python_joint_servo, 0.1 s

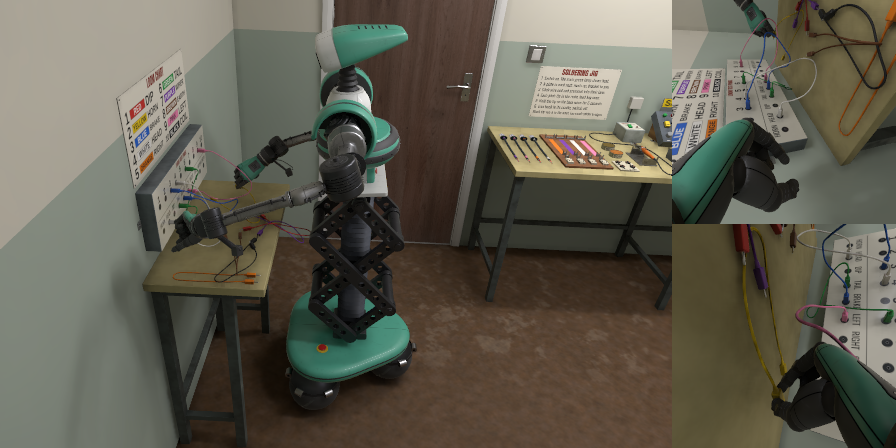R joints 12 47 -45 128 3 -56 -12, 430 -127 850, 58 -35 -74, 46 88 -5, 1, tips 14 35 124, 16 57 125, 7 45 63, -10 42 56, -22 42 51. L joints 59 96 -73 89 158 -49 -149, 475 482 977, 75 0 -67, -1 100 0, 10, tips 15 -29 124, 15 -65 125, 6 -44 74, -10 -40 66, -21 -39 59. Torso joints 290. Base. Camera 35 1625 1768, 1 -85 -52, -100 -3 4
right.servo_j([0.215, 0.821, -0.781, 2.240, 0.044, -0.975, -0.210])
right.gripper.move(0.001)
right.move_thumb(0.014, 0.035, 0.124)
right.move_index(0.016, 0.057, 0.125)
right.move_middle(0.007, 0.045, 0.063)
right.move_ring(-0.010, 0.042, 0.056)
right.move_little(-0.022, 0.042, 0.051)
left.servo_j([1.027, 1.681, -1.279, 1.546, 2.755, -0.857, -2.604])
left.gripper.move(0.010)
left.move_thumb(0.015, -0.029, 0.124)
left.move_index(0.015, -0.065, 0.125)
left.move_middle(0.006, -0.044, 0.074)
left.move_ring(-0.010, -0.040, 0.066)
left.move_little(-0.021, -0.039, 0.059)
torso.move(0.290)
base.move(0.000, 0.000, 0.000)

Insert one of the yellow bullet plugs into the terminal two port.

right.servo_j([0.273, 0.798, -0.809, 2.355, 0.096, -1.217, -0.278])
right.gripper.move(0.000)
right.move_thumb(0.018, 0.057, 0.115)
right.move_index(0.020, 0.038, 0.116)
right.move_little(-0.022, 0.041, 0.051)
left.servo_j([1.027, 1.678, -1.278, 1.542, 2.754, -0.858, -2.603])
left.move_thumb(0.015, -0.029, 0.125)
left.move_ring(-0.010, -0.041, 0.066)
